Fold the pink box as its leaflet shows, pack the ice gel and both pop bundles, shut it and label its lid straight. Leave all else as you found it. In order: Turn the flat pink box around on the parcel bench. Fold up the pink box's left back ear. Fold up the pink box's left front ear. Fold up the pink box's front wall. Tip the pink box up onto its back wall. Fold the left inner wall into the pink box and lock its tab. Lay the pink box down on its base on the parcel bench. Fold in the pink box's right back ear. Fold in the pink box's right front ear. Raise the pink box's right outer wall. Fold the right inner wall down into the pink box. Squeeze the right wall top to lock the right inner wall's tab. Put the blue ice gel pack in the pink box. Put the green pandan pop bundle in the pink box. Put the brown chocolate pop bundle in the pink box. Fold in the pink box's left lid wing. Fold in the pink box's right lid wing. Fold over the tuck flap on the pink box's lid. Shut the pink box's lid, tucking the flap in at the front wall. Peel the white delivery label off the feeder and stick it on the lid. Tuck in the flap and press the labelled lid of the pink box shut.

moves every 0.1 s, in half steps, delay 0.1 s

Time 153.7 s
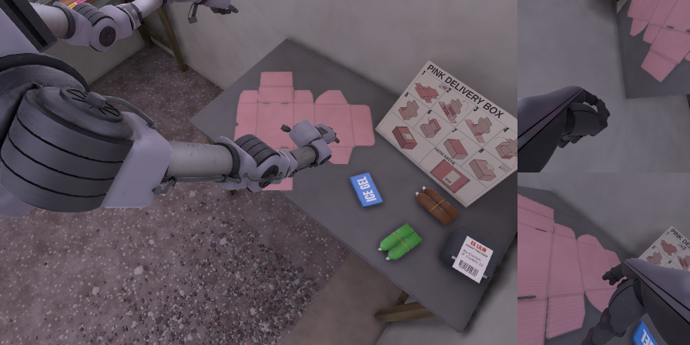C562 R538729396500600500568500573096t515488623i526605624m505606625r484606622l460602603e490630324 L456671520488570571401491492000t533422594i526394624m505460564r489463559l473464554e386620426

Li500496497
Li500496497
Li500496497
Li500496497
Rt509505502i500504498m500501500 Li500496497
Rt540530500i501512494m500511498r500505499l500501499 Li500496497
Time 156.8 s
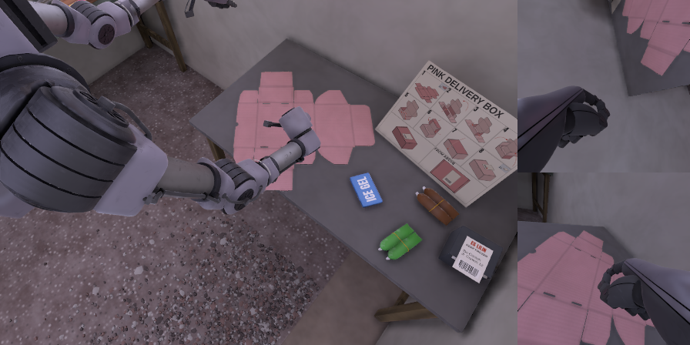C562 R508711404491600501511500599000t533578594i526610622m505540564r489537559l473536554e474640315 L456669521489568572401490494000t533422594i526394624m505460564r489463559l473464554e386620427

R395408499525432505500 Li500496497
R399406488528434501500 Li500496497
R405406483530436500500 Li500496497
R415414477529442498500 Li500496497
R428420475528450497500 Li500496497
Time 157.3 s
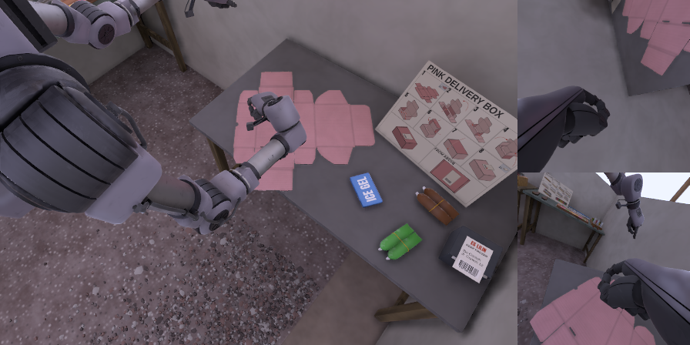C562 R484687401488597520456477587000t533578594i526610622m505540564r489537559l473536554e461645307 L455669521489568572401489494000t533422594i526394624m505460564r489463559l473464554e386620427

R441434475526458498500 Li500496497
R457452480520470499500 Li500496497
R475470486513480500500 Li500496497
R488486495 Li500496497
Li500496497
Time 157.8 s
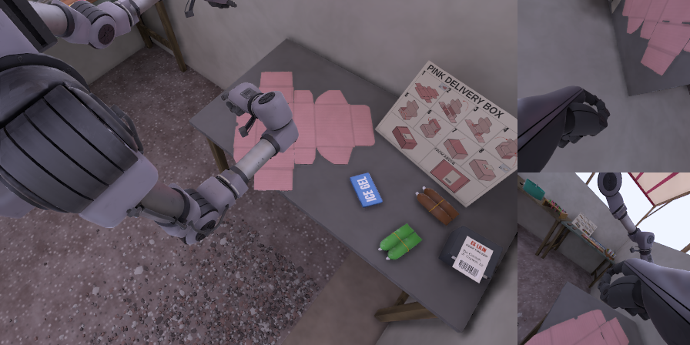C562 R475678398485594530440467573000t533578594i526610622m505540564r489537559l473536554e456646303 L455669521489568572401489494000t533422594i526394624m505460564r489463559l473464554e386620427

R500500500 Li500496497
R502500499500500500500 Li500496497
Li500496497
Li500496497 B500502495
Li500496497 B499508482
Li500496497 B497515465
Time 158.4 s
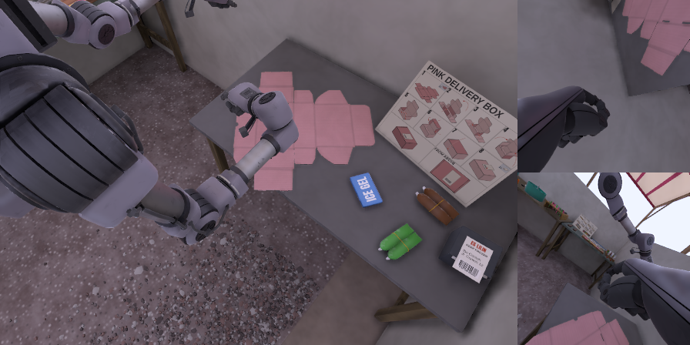C562 R476678397486594530441467574000t533578594i526610622m505540564r489537559l473536554e455646303 L459669520490568572401490496000t533422594i526394624m505460564r489463559l473464554e387620428

Li500496497 B496521450
Li500496497 B496526439
Li500496497 B496529432
Li500496497 B495531427
Li500496497 B495530428
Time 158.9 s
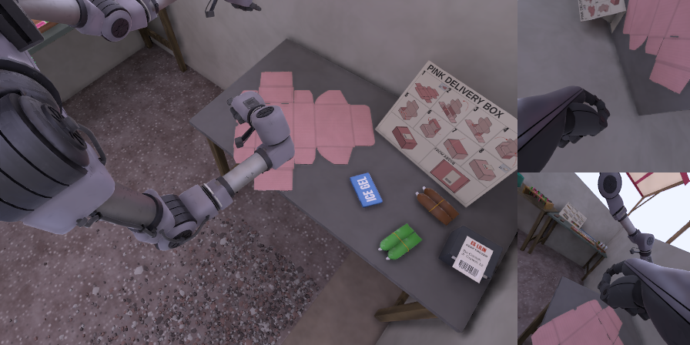C562 R480678388492594533457467584000t533578594i526610622m505540564r489537559l473536554e439646300 L486669513504568573402489515000t533422594i526394624m505460564r489463559l473464554e400620436

Li500496497 B496527435
Li500496497 B497523444
Li500496497 B497518457
Li500496497 B498512472
Li500496497
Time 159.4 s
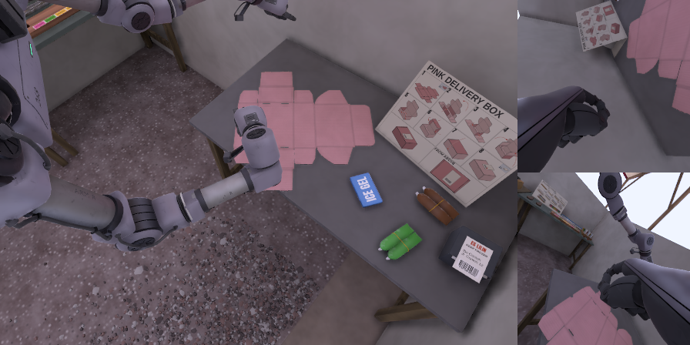C562 R482678378498594534475467591000t533578594i526610622m505540564r489537559l473536554e425646300 L513669499519568571407489535000t533422594i526394624m505460564r489463559l473464554e412620441

hold
hold
hold
L500500500
hold
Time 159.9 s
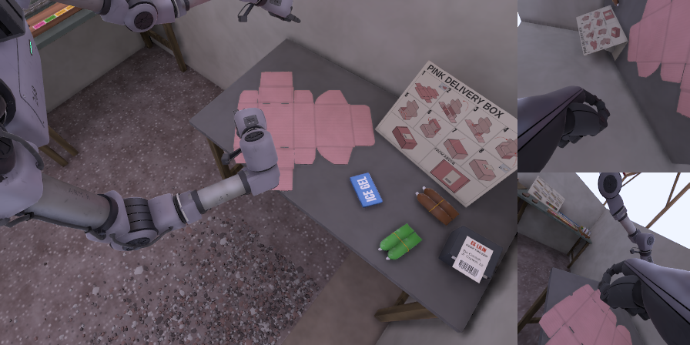C562 R482678378499594534475467591000t533578594i526610622m505540564r489537559l473536554e425646300 L514669499519568571407489536000t533422594i526394624m505460564r489463559l473464554e412620441

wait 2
R500506500 L500506500
R500514500e500514500 L500514500e500514500
R500524500e500526500 L500524500e500526500
R500532500e500536500 L500532500e498538501
R500540500e500540500 L500538500e500540500
R500548500e500544500 L500548500e502544499
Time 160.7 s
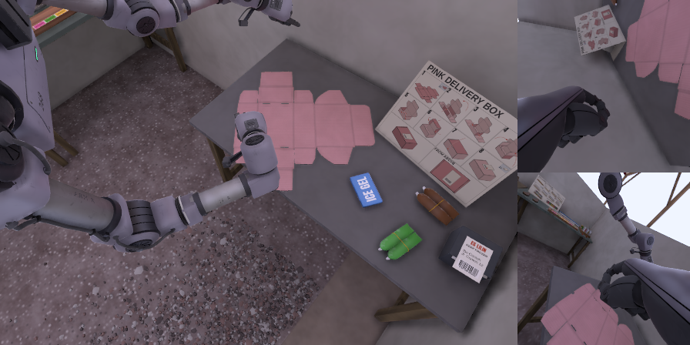C562 R482685378499594533475467591000t533578594i526610622m505540564r489537559l473536554e425653300 L514676499519568570407489536000t533422594i526394624m505460564r489463559l473464554e412627441

R500556500e499544498 L500556500e504542498
R500550500e500544500 L500552500e502542499
R500544500e500544500 L500544500e500544500
R500542500e500544500 L500542500e500544500
R500542500e500544500 L500542500e500544500
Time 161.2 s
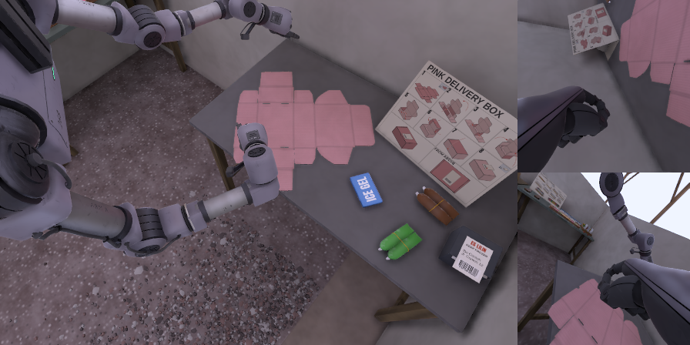C562 R482696378499594534475467591000t533578594i526610622m505540564r489537559l473536554e425664300 L514688499519568570407490536000t533422594i526394624m505460564r489463559l473464554e413638441

R500544500e500544500 L500544500e500544500
R500542500e500542500 L500542500e500542500
R500544500e500544500 L500544500e500544500
R500544500e500544500 L500544500e500544500
R500542500e500544500 L500544500e500544500
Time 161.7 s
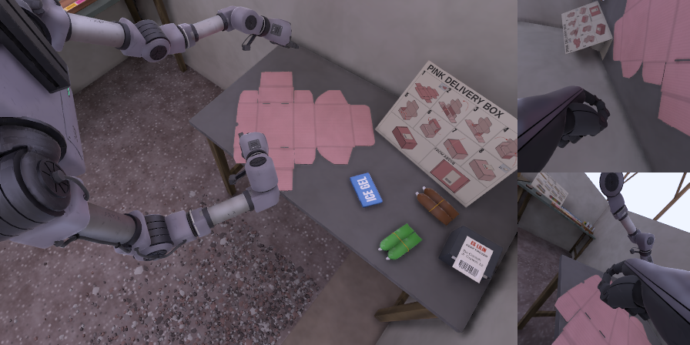C562 R482709378499594534475467591000t533578594i526610622m505540564r489537559l473536554e425676300 L514700499519568570407489536000t533422594i526394624m505460564r489463559l473464554e413649441

R500542500e500542500 L500542500e500542500
R500542500e500542500 L500540500e500542500
R500546500e500544500 L500544500e500544500
R500542500e500544500 L500542500e500544500
R500540500e500544500 L500542500e500544500
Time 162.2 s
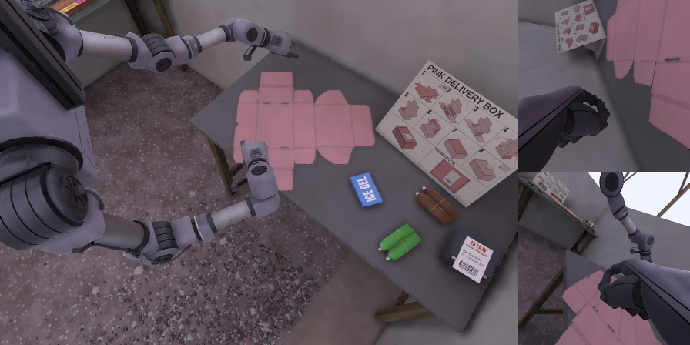C562 R482720378499594534475467591000t533578594i526610622m505540564r489537559l473536554e425687300 L514712499519568570407489536000t533422594i526394624m505460564r489463559l473464554e413661441

R500540500e500544500 L500542500e500544500
R500546500e500544500 L500546500e500544500
R500544500e500544500 L500542500e500544500
R500544500e500544500 L500544500e500544500
R500542500e500544500 L500542500e500544500
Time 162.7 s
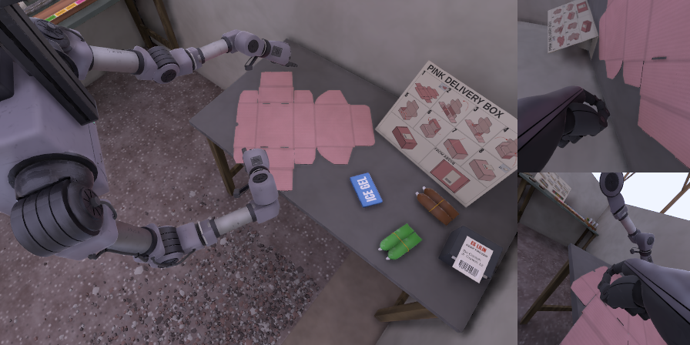C562 R482731378499594534475467591000t533578594i526610622m505540564r489537559l473536554e425698300 L514722499519568571407490536000t533422594i526394624m505460564r489463559l473464554e413672441

R500544500e500544500 L500544500e500544500
R500544500e500544500 L500544500e500544500
R500538500e500544500 L500538500e498544501
R500530500e500542500 L500530500e496544502
R500520500e500530500 L500522500e498532501
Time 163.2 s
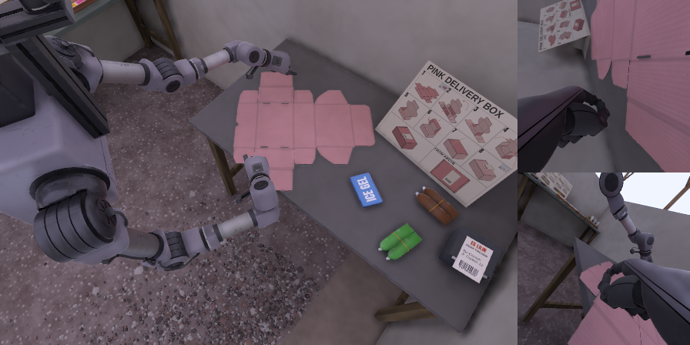C562 R482741378499594534475467591000t533578594i526610622m505540564r489537559l473536554e425710300 L514733499519568570407489536000t533422594i526394624m505460564r489463559l473464554e412684441

R500512500e500514500 Le500514500
hold
R500502500 L500502500
hold
hold
